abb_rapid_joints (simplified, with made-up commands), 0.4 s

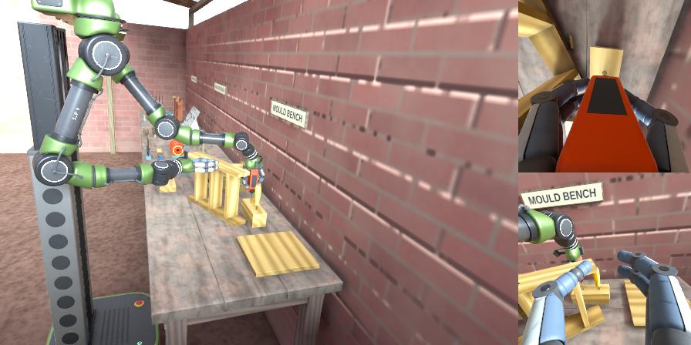R joints -17 -31 117 103 -27 -16, 468 -87 333, 100 6 4, 6 -100 0, 36, tips 0 -27 145, 12 26 147, -12 26 146. L joints -16 32 57 -14 -51 -159, 705 64 166, 0 0 -100, 100 0 0, 35, tips 0 26 144, 12 -26 146, -12 -26 146. Torso joints 749. Base. Camera 181 -1385 745, 34 89 -31, 94 -33 8
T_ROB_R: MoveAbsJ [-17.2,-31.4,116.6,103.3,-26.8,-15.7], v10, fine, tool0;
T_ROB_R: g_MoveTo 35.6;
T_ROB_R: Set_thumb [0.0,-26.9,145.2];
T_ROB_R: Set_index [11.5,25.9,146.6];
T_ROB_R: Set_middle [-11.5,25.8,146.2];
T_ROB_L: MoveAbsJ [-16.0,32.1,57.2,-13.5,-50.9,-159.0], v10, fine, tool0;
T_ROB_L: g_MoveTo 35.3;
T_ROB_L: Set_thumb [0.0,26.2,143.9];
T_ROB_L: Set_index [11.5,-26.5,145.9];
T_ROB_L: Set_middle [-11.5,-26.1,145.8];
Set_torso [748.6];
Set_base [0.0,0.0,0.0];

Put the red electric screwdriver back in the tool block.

T_ROB_R: MoveAbsJ [-17.2,-31.5,116.6,103.4,-26.8,-15.8], v10, fine, tool0;
T_ROB_R: g_MoveTo 36.5;
T_ROB_R: Set_thumb [0.0,-27.3,144.8];
T_ROB_R: Set_index [11.5,26.0,146.5];
T_ROB_R: Set_middle [-11.5,25.9,146.2];
T_ROB_L: MoveAbsJ [-16.0,33.1,51.1,-14.7,-45.9,-157.3], v80, fine, tool0;
T_ROB_L: g_MoveTo 20.5;
T_ROB_L: Set_thumb [0.0,-6.0,129.7];
T_ROB_L: Set_index [11.5,0.3,136.5];
T_ROB_L: Set_middle [-11.5,0.4,136.6];
Set_base [-0.2,0.2,0.0];
